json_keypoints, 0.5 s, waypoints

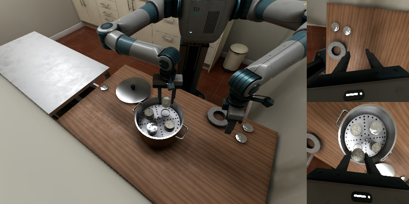R 605 -171 1002, 0 0 -100, 8 -100 0, 52. L 706 123 1003, 3 18 -98, 98 -18 0, 63. Base. Camera 1054 -147 1586, -59 -12 -80, -16 99 -4
{"right": {"points": [604.5, -170.8, 1122.0, 601.6, -135.1, 1002.0, 607.5, -206.6, 1002.0]}, "left": {"points": [702.7, 101.9, 1121.4, 747.2, 115.5, 1003.3, 665.7, 130.6, 1003.4]}, "base": [0.0, 0.0, 0.000]}

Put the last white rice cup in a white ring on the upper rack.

{"right": {"points": [605.9, -170.5, 1056.2, 603.2, -136.1, 936.1, 608.9, -205.1, 936.2]}, "left": {"points": [684.8, 170.6, 1066.8, 734.6, 182.6, 948.5, 642.3, 199.8, 948.7]}, "base": [-0.1, 0.1, 0.000]}
